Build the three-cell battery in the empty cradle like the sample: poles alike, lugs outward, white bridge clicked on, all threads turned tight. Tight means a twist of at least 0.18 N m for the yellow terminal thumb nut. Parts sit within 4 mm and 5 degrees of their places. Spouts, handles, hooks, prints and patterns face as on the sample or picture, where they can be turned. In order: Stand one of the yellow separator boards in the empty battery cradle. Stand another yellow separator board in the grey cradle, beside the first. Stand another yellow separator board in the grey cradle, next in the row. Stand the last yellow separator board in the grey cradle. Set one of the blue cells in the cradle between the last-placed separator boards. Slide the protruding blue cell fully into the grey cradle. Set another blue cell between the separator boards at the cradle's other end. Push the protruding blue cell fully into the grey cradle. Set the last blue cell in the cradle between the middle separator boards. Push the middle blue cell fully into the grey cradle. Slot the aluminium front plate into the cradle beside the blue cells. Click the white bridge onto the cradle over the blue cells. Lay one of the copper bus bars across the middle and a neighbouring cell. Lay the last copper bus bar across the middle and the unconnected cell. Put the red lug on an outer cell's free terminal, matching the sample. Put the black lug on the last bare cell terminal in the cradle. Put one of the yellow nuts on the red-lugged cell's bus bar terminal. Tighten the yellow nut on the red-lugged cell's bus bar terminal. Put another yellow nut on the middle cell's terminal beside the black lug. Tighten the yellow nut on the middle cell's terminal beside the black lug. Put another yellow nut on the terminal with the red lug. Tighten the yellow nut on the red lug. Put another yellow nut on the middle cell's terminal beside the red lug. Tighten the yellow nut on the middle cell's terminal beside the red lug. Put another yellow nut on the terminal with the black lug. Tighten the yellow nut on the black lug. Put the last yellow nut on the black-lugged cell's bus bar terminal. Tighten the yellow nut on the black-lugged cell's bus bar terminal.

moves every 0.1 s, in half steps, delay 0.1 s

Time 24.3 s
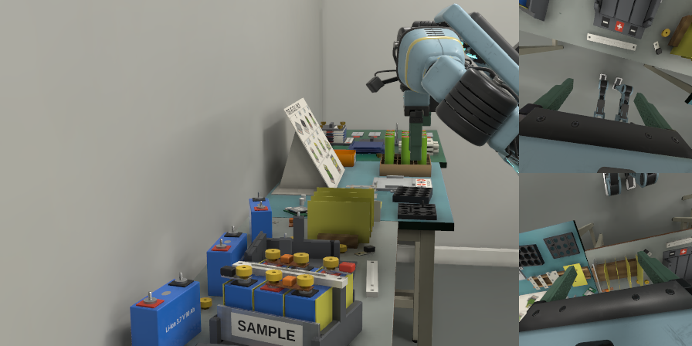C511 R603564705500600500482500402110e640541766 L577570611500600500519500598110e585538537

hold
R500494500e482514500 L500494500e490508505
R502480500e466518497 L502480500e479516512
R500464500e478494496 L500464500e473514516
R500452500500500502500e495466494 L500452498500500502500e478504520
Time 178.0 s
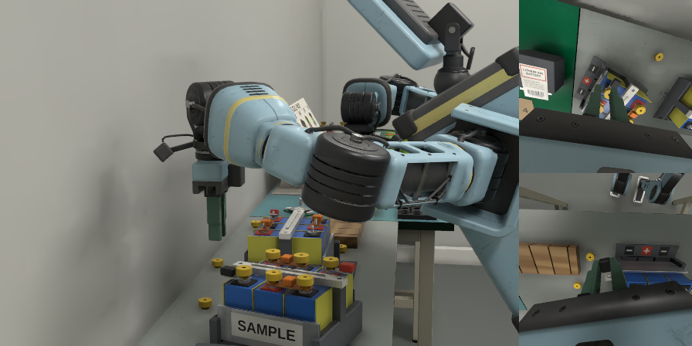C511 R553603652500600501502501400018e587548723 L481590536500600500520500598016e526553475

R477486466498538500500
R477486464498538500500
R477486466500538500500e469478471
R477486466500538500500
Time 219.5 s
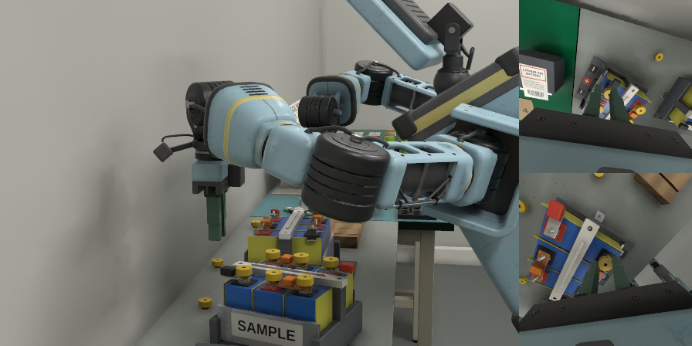C511 R530604638500600500584500555024e569539705 L481590536500600500520500598016e526553475

R502500500500548500500
R500500502502540500500
hold
hold
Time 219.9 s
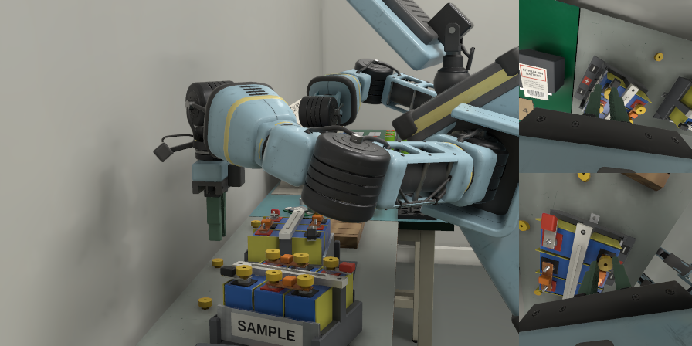C511 R530604638500600500594500535025e569538705 L481590536500600500520500598016e526553475

hold
R500500502500504500510
R500500502500504500508
hold
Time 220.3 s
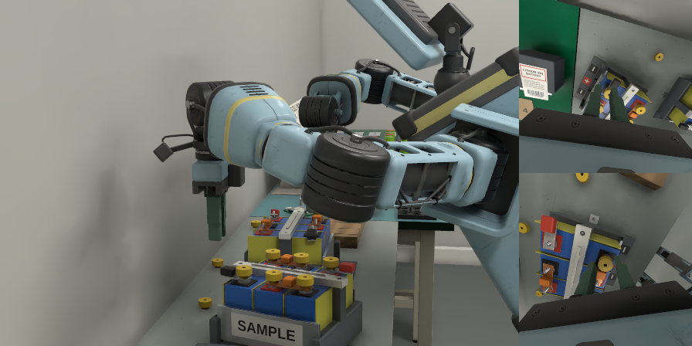C511 R530604639500600500594500534034e569538705 L481590536500600500520500598016e526553475

hold
hold
hold
R500486500
R500472502500496500509
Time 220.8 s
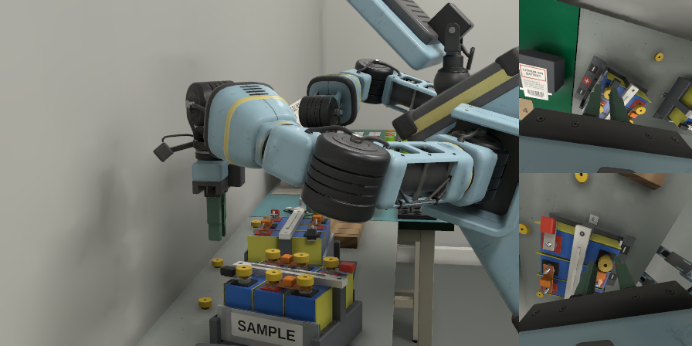C511 R530604639500600500594500533033e569538705 L481590536500600500520500598016e526553475

R497460508500488500500e512476503
R491460517500480500500
R486472525500472500500
R487488531500466498500
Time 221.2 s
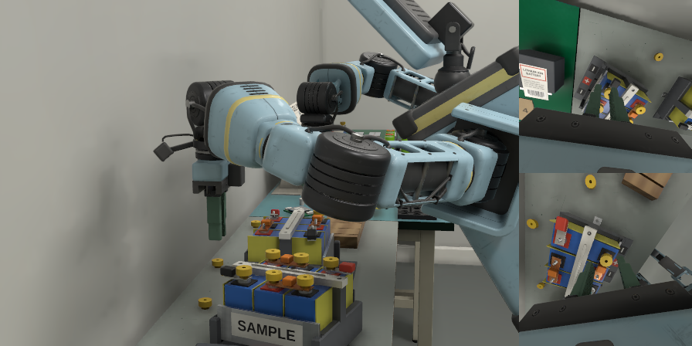C511 R529596641499600500590501543042e572534705 L481590536500600500520500598016e526553475

R485496533500464500500
R485498532500464500500
R487498531500464500500
R485498532500462500500
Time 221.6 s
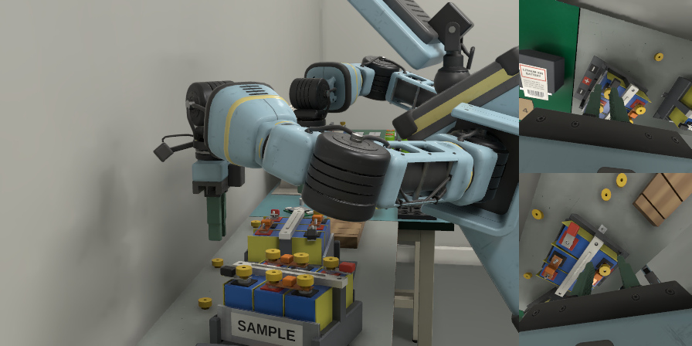C511 R526595648500600500576500566042e574536709 L481590536500600500520500598016e526553475

R485496533500462500500
R485496533500464500500
R487498531500464500500
R487502531500464500500
